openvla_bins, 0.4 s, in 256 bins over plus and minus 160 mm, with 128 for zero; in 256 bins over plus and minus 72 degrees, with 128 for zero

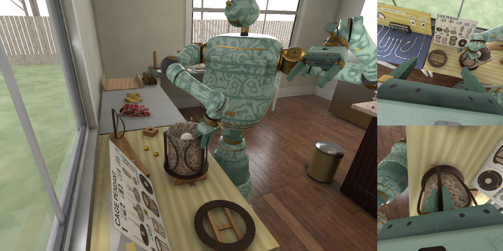R 68 83 917, -19 80 58, -68 32 -66, 13. L 367 -144 671, -67 74 1, -36 -33 87, 110. Base. Camera 698, 2 -89 -45

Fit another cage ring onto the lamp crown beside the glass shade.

128 139 134 128 128 128 0 128 128 128 128 128 128 255 128 128 128
